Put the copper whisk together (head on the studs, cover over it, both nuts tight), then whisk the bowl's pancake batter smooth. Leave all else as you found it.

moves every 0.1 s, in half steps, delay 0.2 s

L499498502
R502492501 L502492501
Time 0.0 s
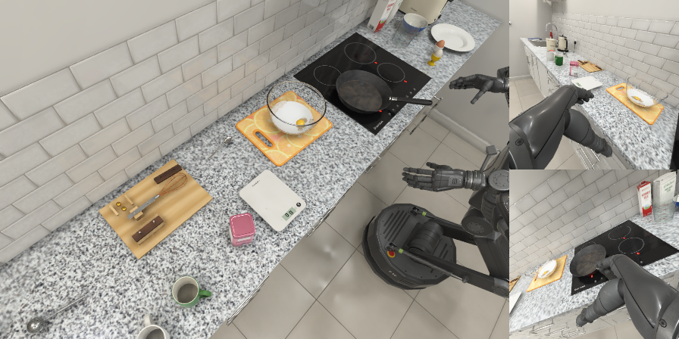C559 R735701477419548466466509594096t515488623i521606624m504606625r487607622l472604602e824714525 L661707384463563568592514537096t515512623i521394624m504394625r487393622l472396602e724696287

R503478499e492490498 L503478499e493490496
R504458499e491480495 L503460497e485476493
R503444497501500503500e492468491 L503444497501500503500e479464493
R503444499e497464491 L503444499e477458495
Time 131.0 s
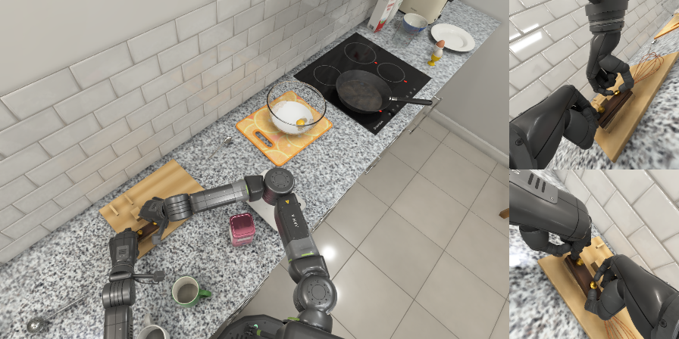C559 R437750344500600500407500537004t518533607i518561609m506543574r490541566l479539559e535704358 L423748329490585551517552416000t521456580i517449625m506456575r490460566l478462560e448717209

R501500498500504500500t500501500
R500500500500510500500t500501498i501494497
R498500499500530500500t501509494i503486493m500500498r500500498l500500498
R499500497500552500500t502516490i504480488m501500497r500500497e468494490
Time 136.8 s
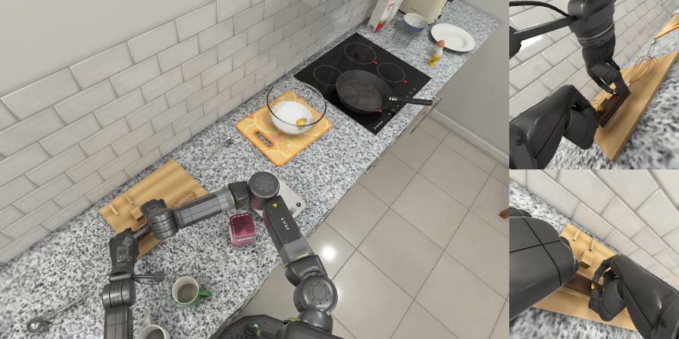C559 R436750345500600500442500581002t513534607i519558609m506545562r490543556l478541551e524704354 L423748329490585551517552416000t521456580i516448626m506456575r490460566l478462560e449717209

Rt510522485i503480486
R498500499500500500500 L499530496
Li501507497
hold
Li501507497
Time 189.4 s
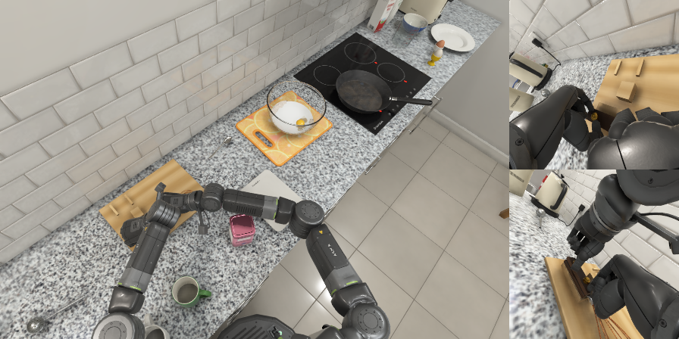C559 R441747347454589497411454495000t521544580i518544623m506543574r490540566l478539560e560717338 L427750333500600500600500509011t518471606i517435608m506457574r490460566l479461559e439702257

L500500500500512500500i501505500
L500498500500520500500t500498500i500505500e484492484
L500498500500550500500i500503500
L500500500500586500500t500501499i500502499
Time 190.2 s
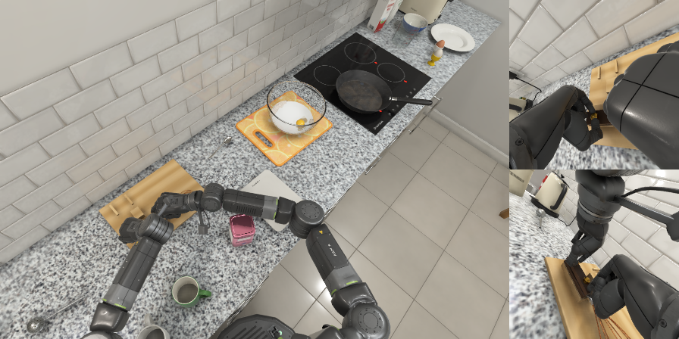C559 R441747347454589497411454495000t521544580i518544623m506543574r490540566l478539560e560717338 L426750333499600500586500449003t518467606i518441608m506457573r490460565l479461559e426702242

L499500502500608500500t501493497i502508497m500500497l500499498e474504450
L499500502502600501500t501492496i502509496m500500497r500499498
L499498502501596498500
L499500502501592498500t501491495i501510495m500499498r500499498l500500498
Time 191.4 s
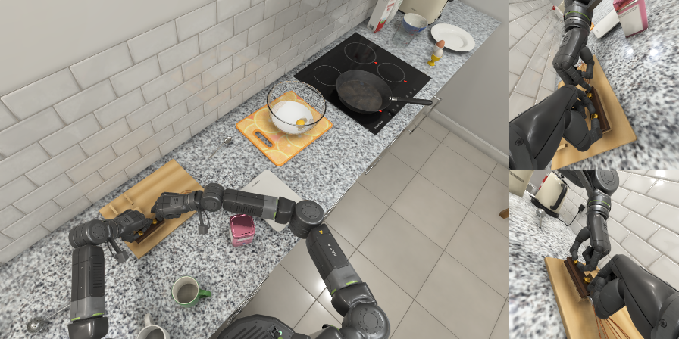C559 R441747347454589497411454495000t521544580i518544623m506543574r490540566l478539560e560717338 L427750334500600501434501425003t518467607i518442608m506456565r490458557l479459552e428708244

L498500499498498499500t501491495i502509495m500500499
L498500499498494499500t500498499i500502499m500500501r500501500l501500500
L498500499498480499500t500501500i499499500r501501501l500500501e488494486
L496500499498446499500t500502500i499498500
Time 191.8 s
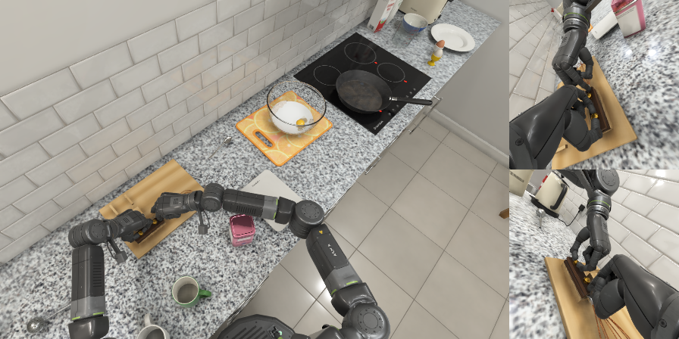C559 R441747347454589497411454495000t521544580i518544623m506543574r490540566l478539560e560717338 L427750334500600501435501424004t518467607i519442608m506455563r490457557l478459551e428708244

L497500497498418499500t500503500i499497500
L499500496500406500500t500503500i500497500
L501498498500406500500t500503500i499495500m500501503r500501502l500500502e477470459
L503498499501406498500i500495499m500501505r500502503l500500503
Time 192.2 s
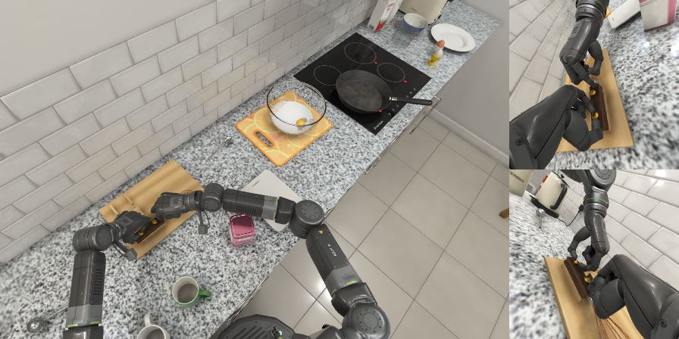C559 R440747347454589497411454495000t521544580i518544623m506543574r490540566l478539560e560717338 L426750334499600500467500406008t518469606i518439608m506455565r491458558l478459552e422707234

L504498499501406498500i500498499m500501507r499501506l501502505
L504498499501404498500l500501503
L502498501500396500500i500501500m500500504
L502498501500390500500r500500502l500500502
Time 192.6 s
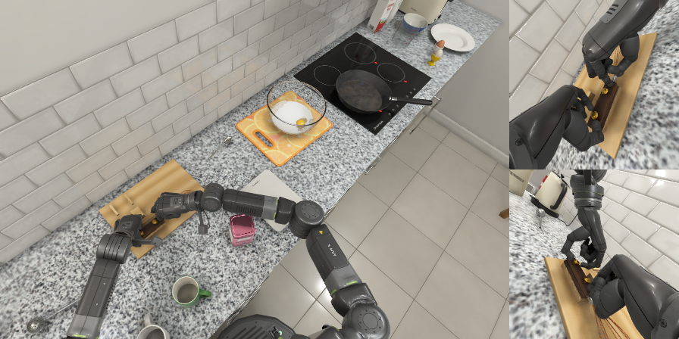C559 R440747347454589497411454495000t521544580i518544623m506543574r490540566l478539560e560717338 L426750333500600500528500404011t518472606i518434607m506457571r490460562l478460557e421701232

L502498501500384500500r500500502
L504498501500382500500
L504498501499382502500
L504500499497392501500l501501501e573500586
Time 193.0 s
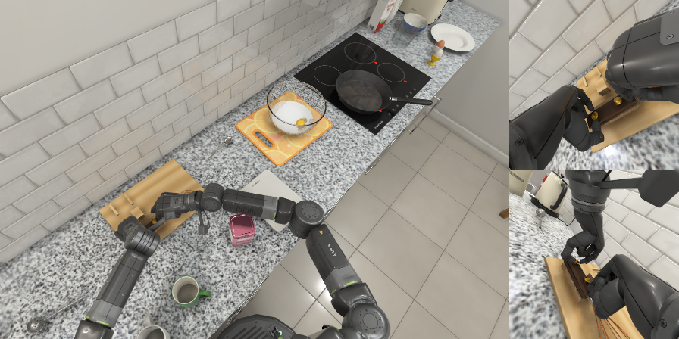C559 R441747347454589497411454495000t521544580i518544623m506543574r490540566l478539560e560717338 L426750333500600501585500447011t518472607i518435608m506457574r490460565l478460559e428700244

L504500499498428499500
hold
hold
hold
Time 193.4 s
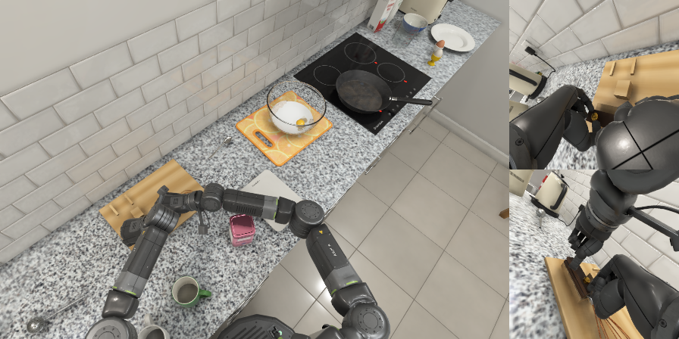C559 R441747347454589497411454495000t521544580i518544623m506543574r490540566l478539560e560717338 L427749333500600500600500503011t518472607i518435608m506456574r490460566l479461560e438700256

hold
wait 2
L501502498t500496500i500503500
L503502499500504500500t500495500i501505500
hold
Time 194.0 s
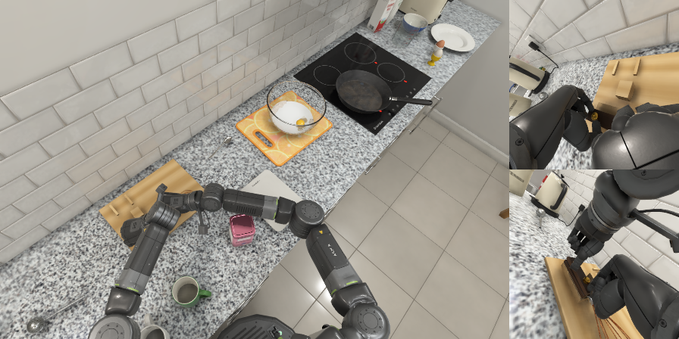C559 R441747347454589497411454495000t521544580i518544623m506543574r490540566l478539560e560717338 L427749333500600500600500504011t518472607i518435608m506456574r490460566l479461560e438700256

L500500500500506500500i501505500
L500500500500506500500t500498500i499500500
L500500500500512500500t500498500
L500500500500540500500t500499498i500504498
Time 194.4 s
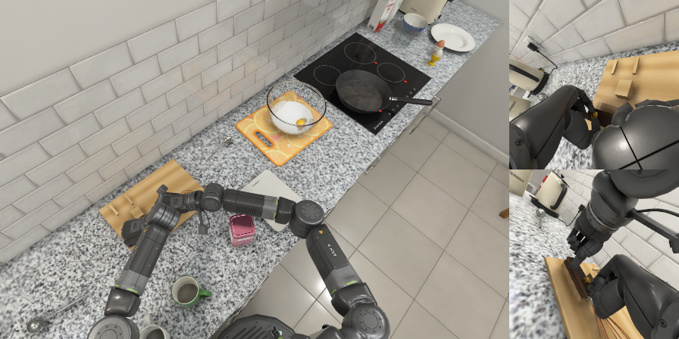C559 R441747347454589497411454495000t521544580i518544623m506543574r490540566l478539560e560717338 L427750333500600500600500501004t518467607i519440608m506456574r490460566l479461560e437700255

L500500500500570500500t501491495i503513494m500500498r500500498l500500498
L498500499500592500500t502484490i504519489m500500497r500500497e443496429
L500500500500598500500t502481488i504520487m500500497r500500497l501500497
L502500501500598500500t503479487i503521486m500500497r500500497
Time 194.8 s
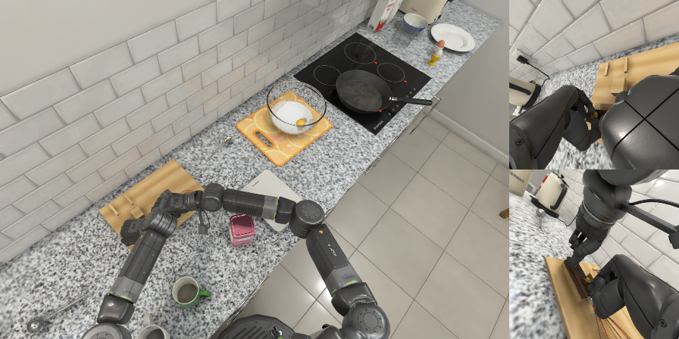C559 R441747347454589497411454495000t521544580i518544623m506543574r490540566l478539560e560717338 L427750333500600500596500471003t517466606i520441608m506456573r490460565l479461559e430700246

L502500501500596500500t504479487m500500497r500500497l501499497
L500500500500598500500m500500497r500500497
L500500500500598500500m500500497r500500497l500500498e478510457
L499500502501596498500m500500497r500499497l500500498
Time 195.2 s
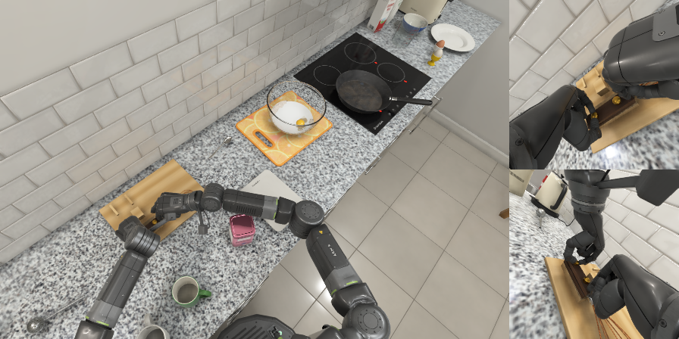C559 R441747347454589497411454495000t521544580i518544623m506543574r490540566l478539560e560717338 L426750333500600500558500419002t516466606i519441608m506456569r490460561l479460555e422702234

L499500502501590498500
L499500502501562498500m500500497r500499498l500499498
L500500500502528501500
hold
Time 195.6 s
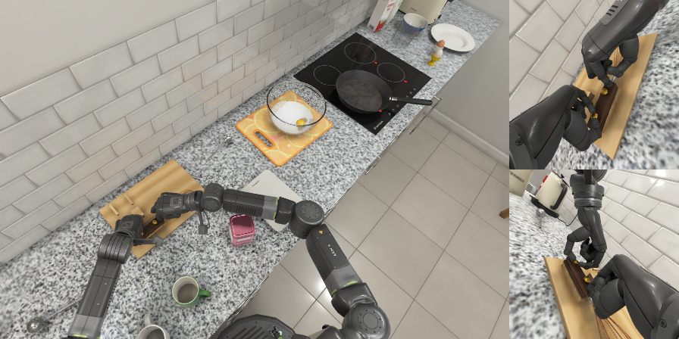C559 R441747347454589497411454495000t521544580i518544623m506543574r490540566l478539560e560717338 L426750333500600500500500400002t517466607i519441608m507456565r490459558l479460553e421705232

L500500500500500500500m500499499r500499499l500499499
hold
hold
L500500500500498500500t502488493i502513493
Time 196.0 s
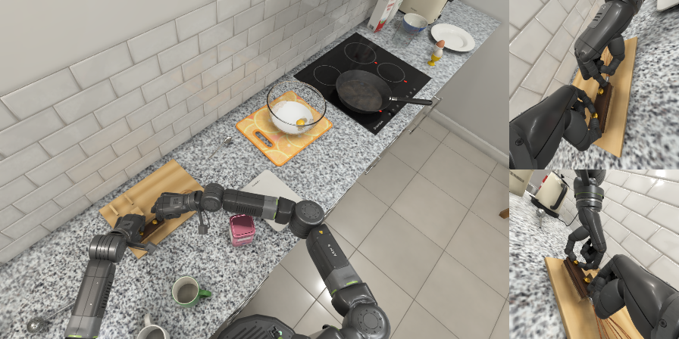C559 R441747347454589497411454495000t521544580i518544623m506543574r490540566l478539560e560717338 L426750333500600501494501400003t517466607i519441608m507456563r490458557l478459551e421705232

L500500500500496500500t500499499i500502499
L498498499500494500500t500501500i500499500
L498498499500490500500t500502500i500498500
L501498498498462499500t500503500i500497500e499498497
